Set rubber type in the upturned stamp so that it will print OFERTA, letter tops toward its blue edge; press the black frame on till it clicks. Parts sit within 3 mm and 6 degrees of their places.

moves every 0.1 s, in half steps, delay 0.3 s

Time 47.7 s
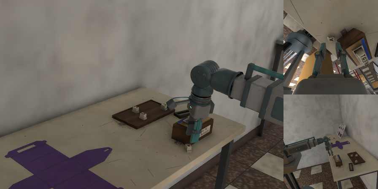C523 R555655527497599513477486596030e576600504

R501516504489498507500
R504532508481498515500
R503544509
R502544507489500509500
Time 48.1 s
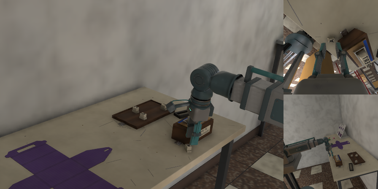C523 R555656527497599514478486597030e576601504

R499530504
R497516501
hold
hold
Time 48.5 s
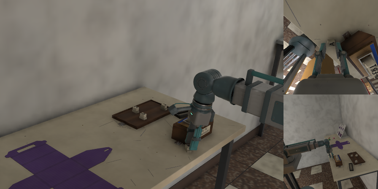C523 R555663528490599505478493597030e579605508

hold
hold
R500500500500500500484
hold
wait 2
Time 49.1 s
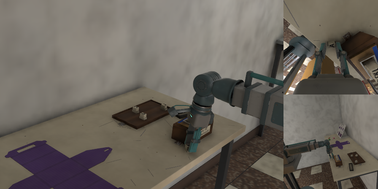C523 R555664528490599505478493597030e579607509

hold
hold
R503486499500500500494
R504462499
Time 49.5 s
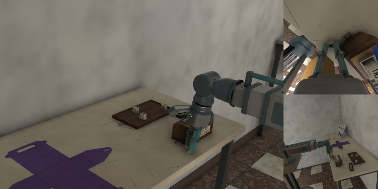C523 R555664528490599505478493597019e579607509

R507434498500502500500
R507416498500508500500
R505412506500530500500
R501424517500564500500
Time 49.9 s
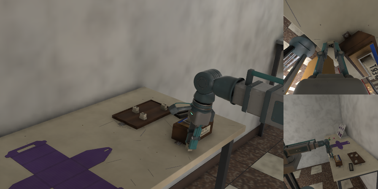C523 R555661528490599505478493597019e580605509

R498438527500596500500
R497450530500614500500
R494456532500622500500
R494460534500624500500
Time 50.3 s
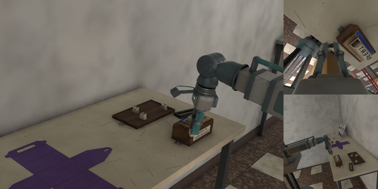C523 R556647529491599507499493600019e580595509

R493462536500624500500
R493466537500624500500
R492468539500626500500
R491472541500626500500
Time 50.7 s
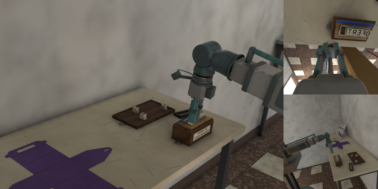C523 R555640535497599511561493579019e576588512

R491482543500626500500
R491494543500624500500
R492512539500622500500
R494532532500620500500
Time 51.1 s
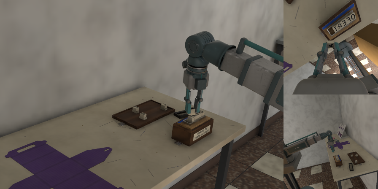C523 R554635541505599510598493521019e570583518

R496548520500602500500
R497556510500570500500
R499550504500538500500
R500532500
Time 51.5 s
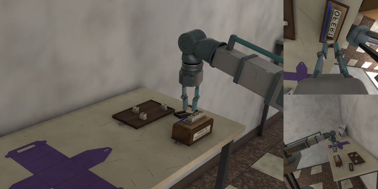C523 R553637547510599504589493455019e565584527

R500516500500506500500
hold
hold
hold
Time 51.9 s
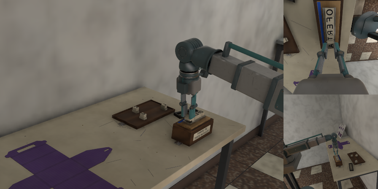C523 R552644548511599502576493435019e564591530

hold
R500502500
R501504503
R501508503
R502510501
R500512500
R500512500
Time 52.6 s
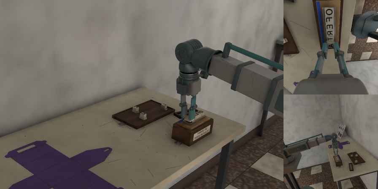C523 R552645548511599502576493435019e564591530

R500510500
R500508500
hold
hold
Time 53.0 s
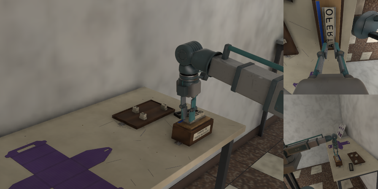C523 R553647548511599502576493435019e564593530

hold
hold
R500500500500502500535
hold
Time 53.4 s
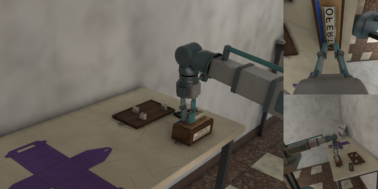C523 R553648548511599502576493435019e564594530

hold
hold
hold
hold
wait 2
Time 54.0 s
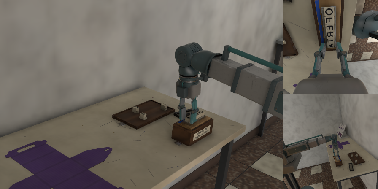C523 R553648548511599502575493434038e564594530

R500486506
R502462515
R507450546499504502500
R513456588499510504500
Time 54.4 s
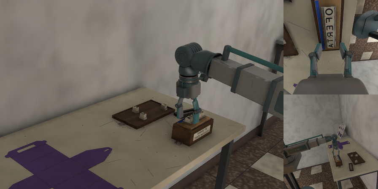C523 R553648548511599502575493434054e564594530

R518478625500516506500
R521500649500520508500
R523516656499522510500
R523528656499522510500
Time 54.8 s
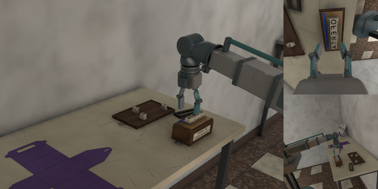C523 R554641557510600501573494432054e565588535

R522542651501522511500
R521556647501522509500
R518564623502518507500
R513570586503512505500
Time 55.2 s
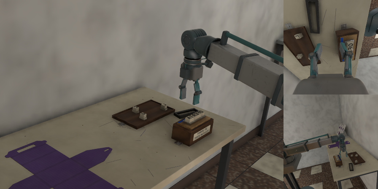C523 R557644582504600499565497424054e569589559

R508558549501506503500
R504538520
hold
hold
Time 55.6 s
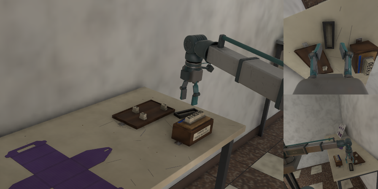C523 R560654600500600500557500418054e573597578

hold
hold
R500520500
R501538498
R501550498500502500500
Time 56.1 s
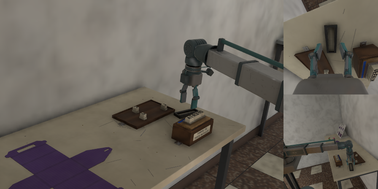C523 R560657602500600500557500418054e573601581

R501550498
R501534498
R501520498
hold
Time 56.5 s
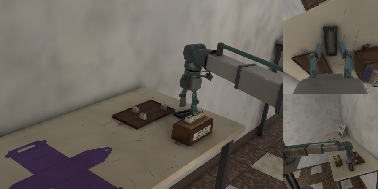C523 R561663602500600500556500417054e573605580

hold
hold
R500500500500500500471
hold
hold
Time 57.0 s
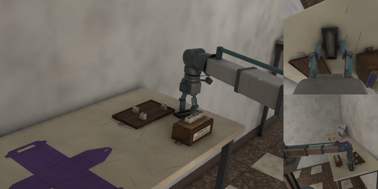C523 R561666601500600500556500417054e573609580

hold
hold
hold
hold
hold
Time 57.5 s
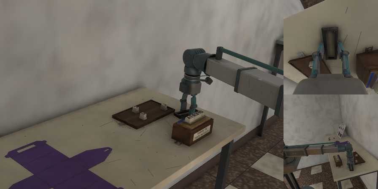C523 R561666601500600500556500417040e573609580

R499494497
R498466485500498500500
R499432464500494500500
R501406429500486500500
R500396398500480500500
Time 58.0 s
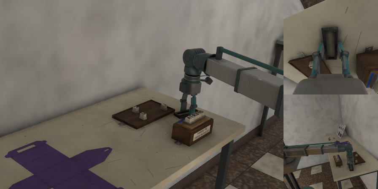C523 R561666601500600500556500417039e573609580

R501400370500476500500
R499408355500474500500
R499422347500474500500
R499440347500474500500
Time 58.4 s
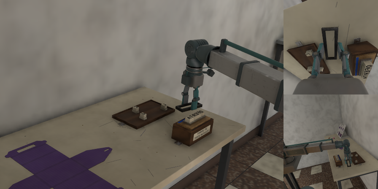C523 R560654592500600500561500421039e574598571

R500478372498480499500
R499514410
R499542449498494499500
R499550477
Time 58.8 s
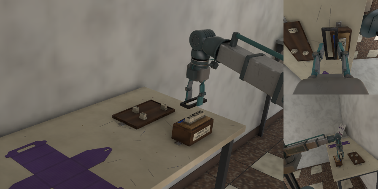C523 R560640568500600501572501430039e575586548

R500536492
R501520498
hold
hold
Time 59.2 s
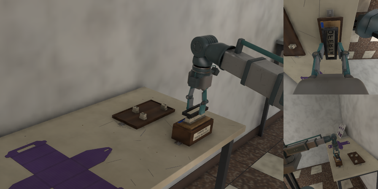C523 R560644557500600500576500434039e576590537

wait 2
R500504500
R499508502
R499512502
R499514502
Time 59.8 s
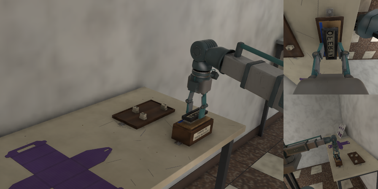C523 R560646556500600500576500435039e576592537

R500514500
R500512500
hold
hold
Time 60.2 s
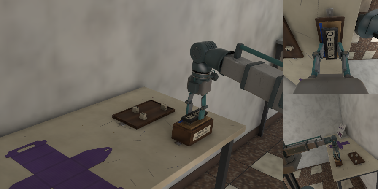C523 R560648557500600500576500435039e576593537

hold
hold
R500510500
R500518500
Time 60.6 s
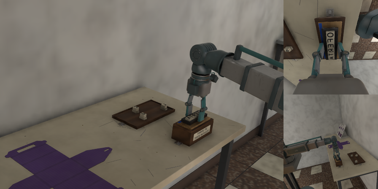C523 R560649557500600500576500435039e576595537

R500524500
R500528500
R500532500
R500534500
hold
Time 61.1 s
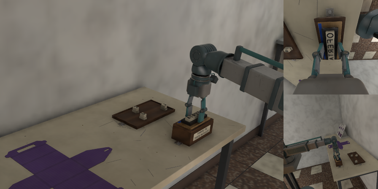C523 R560650557500600500576500435039e576595537

hold
R499520502
R500512500
R500504500
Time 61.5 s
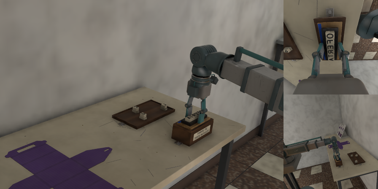C523 R560651557500600501576501435040e576596537

R500498500
R500496500
hold
hold
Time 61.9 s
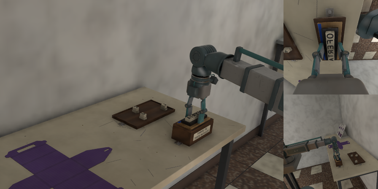C523 R560651557500600500576500435039e576596537

hold
hold
hold
hold
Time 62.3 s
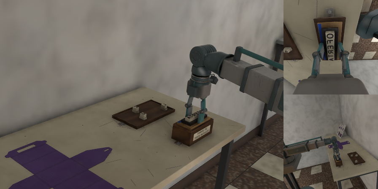C523 R560651557500600500576500435039e576596537

R500498500500500500517
hold
hold
hold
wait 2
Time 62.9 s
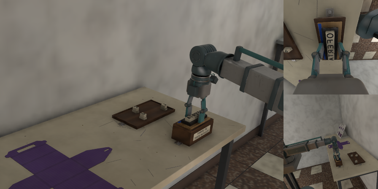C523 R560650557500600500576500435047e576596537

R500496500
R500468500
R500434500
R500398500
R500380500
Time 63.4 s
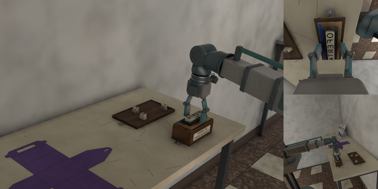C523 R560650557500600500576500435056e576595537

R500386500
R500408500
R500442500
hold
